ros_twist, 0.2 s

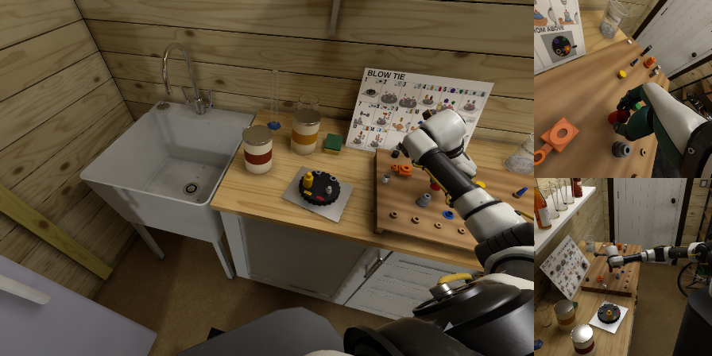R 314 -694 1011, 0 0 -100, -43 -90 0, 23, tips 15 27 124, 23 65 125, 6 65 125, -10 40 59, -21 40 54. Base. Head -21 48. Camera 64 -35 1548, 62 -24 -75, -36 -93 0

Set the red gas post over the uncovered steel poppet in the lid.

twist: {linear: {x: 0.000, y: 0.000, z: 0.000}, angular: {x: 0.00, y: 0.00, z: 0.00}}
gripper: {position: 0.008}
thumb: {thumb_x: 0.000, thumb_y: 0.000, thumb_z: 0.000}
index: {index_x: 0.000, index_y: 0.000, index_z: 0.000}
middle: {middle_x: 0.000, middle_y: 0.000, middle_z: 0.000}
ring: {ring_x: 0.000, ring_y: 0.003, ring_z: -0.007}
little: {little_x: -0.002, little_y: 0.000, little_z: -0.005}
cmd_vel: {linear: {x: 0.000, y: 0.000}, angular: {z: 0.00}}
head: {pan: 0.00, tilt: 0.00}
